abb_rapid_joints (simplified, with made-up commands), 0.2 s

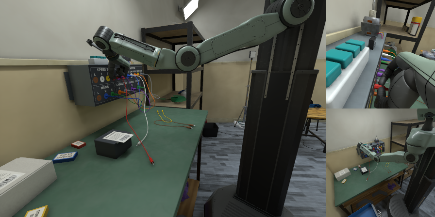R joints 47 62 50 -54 -104 109, 444 -678 1112, -1 -48 -88, -96 -23 14, 0, tips 20 43 128, 25 66 132, 8 54 76, -13 51 67. Torso joints 636. Base. Camera 868 90 1173, -69 -67 -28, -69 73 -3
MoveAbsJ [47.5,62.2,49.7,-54.1,-103.8,108.7], v10, fine, tool0;
g_MoveTo 0.0;
Set_thumb [20.1,42.8,128.5];
Set_index [24.6,66.2,132.4];
Set_middle [8.1,54.4,75.5];
Set_ring [-13.4,51.2,67.1];
Set_torso [636.2];
Set_base [0.0,0.0,0.0];

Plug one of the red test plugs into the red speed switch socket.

MoveAbsJ [47.5,62.6,48.7,-54.0,-103.7,109.3], v20, fine, tool0;
Set_thumb [20.0,41.8,128.5];
Set_index [24.5,67.2,132.4];
Set_middle [8.1,53.0,76.4];
Set_ring [-13.4,51.2,67.0];
Set_base [-0.1,0.0,0.0];
